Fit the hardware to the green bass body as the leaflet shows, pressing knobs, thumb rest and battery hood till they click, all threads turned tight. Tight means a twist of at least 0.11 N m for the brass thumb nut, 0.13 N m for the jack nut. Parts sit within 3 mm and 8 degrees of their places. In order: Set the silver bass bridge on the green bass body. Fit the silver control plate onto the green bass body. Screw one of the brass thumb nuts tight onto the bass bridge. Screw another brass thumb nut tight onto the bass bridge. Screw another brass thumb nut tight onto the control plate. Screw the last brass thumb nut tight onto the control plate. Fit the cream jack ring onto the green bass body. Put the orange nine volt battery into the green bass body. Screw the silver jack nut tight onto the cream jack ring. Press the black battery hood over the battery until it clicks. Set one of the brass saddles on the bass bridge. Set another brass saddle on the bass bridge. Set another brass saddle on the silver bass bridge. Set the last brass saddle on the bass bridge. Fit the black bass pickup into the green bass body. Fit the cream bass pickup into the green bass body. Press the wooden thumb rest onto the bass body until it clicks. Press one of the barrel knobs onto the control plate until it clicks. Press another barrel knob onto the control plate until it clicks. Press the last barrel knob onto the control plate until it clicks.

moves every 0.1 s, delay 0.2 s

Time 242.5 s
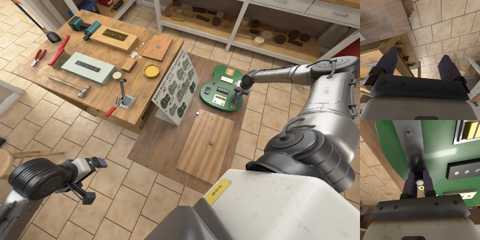C569 R600690373500600501408500540017e624583324 L412627247500600500425500434094e382592172

hold
hold
R499501498
R499500498499500500510
R499500499499500500509
R499500499500500500500
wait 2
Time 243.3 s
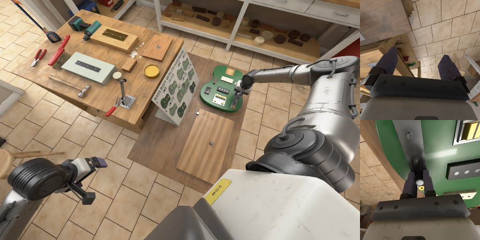C569 R600690373500600500408500540019e624583324 L412627247500600500425500434094e382592172

hold
hold
R500495500
R500491500
R501488500
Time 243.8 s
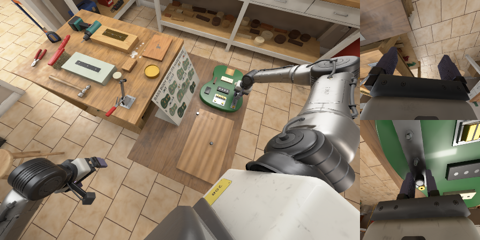C569 R600690373500600500408500540026e624583324 L411627247500600500425500434094e382592172

R500489499
hold
R500498500
hold
R500500500499500500473
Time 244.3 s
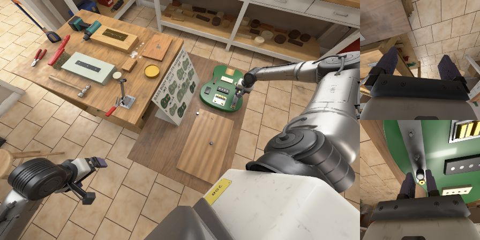C569 R600685373500600500409500540026e625579324 L411627247500600500425500434094e382592172

hold
hold
hold
hold
hold
hold
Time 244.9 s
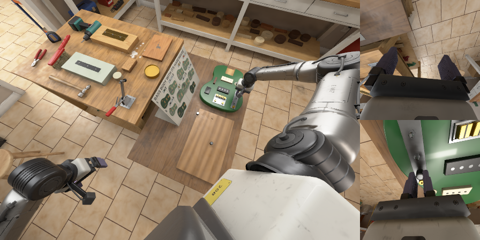C569 R600685373500600499408500540011e625579324 L411627247500600500425500434094e382592172

hold
R500501500
R500504500
R500505500
R500506500
